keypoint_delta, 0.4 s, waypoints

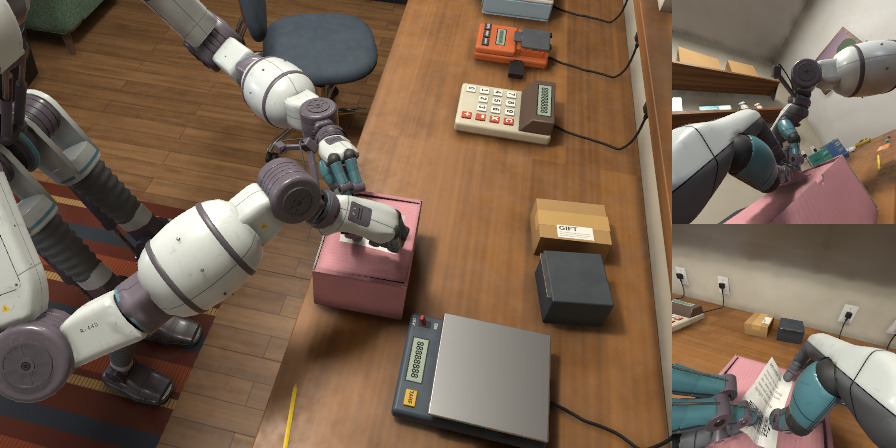R 76 866 729, 14 93 35, 96 -5 -27, 32, tips 21 22 153, 21 94 155, 9 54 93. L 30 854 789, 27 51 -82, -20 86 47, 0, tips 22 -51 153, 25 -67 155, 9 -56 80. Base. Camera 1743, 0 75 66, 100 0 0

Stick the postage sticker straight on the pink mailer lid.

R500496500496500501504499499t500500501i500500500m500500500 L500500500t502496499i500505499m500501501 B500500500
